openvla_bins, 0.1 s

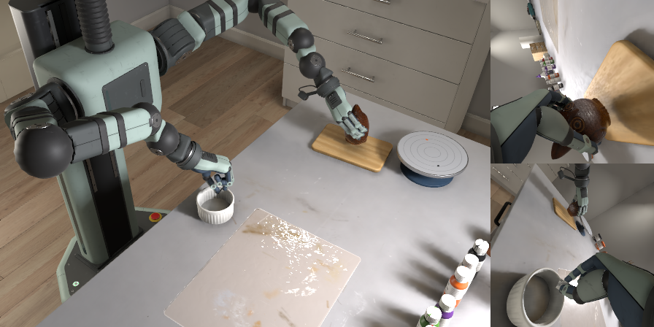R -56 56 1193, 15 79 59, 96 -26 10, 0, tips 12 29 104, 13 48 106, 6 37 61, -9 34 54. L 298 -100 1374, 74 49 46, 1 -69 72, 67, tips 12 3 105, 17 -78 106, 3 -76 106, -10 -73 102. Camera 1679, 1 -75 -67

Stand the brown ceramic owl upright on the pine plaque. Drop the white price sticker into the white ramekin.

132 128 131 128 128 128 7 129 127 128 128 129 128 128 128 128 128 128 128 128 128 128 128 128 128 164 128 128 128 128 128 128 128 128 128 128 128 128
